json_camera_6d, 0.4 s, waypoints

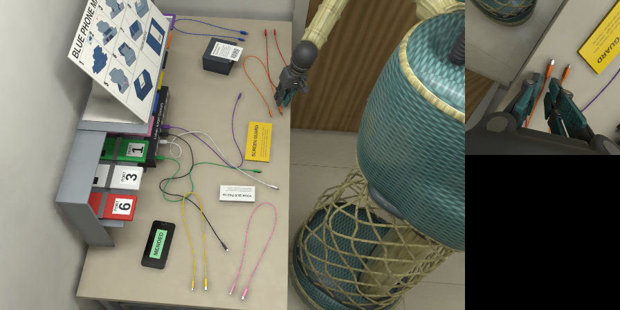R 189 -216 1726, -26 56 79, -94 6 -35, 19. Base. Camera 1396, 0 -52 -85
{"arm": {"position": [0.189, -0.216, 1.726], "rotation": [0.244, 0.829, -0.504, -0.935, 0.063, -0.348], "gripper": 0.019}, "base": [0.000, 0.000, 0.000]}

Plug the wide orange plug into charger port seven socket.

{"arm": {"position": [0.192, -0.213, 1.733], "rotation": [0.246, 0.829, -0.502, -0.920, 0.037, -0.390], "gripper": 0.019}, "base": [0.000, 0.000, 0.000]}
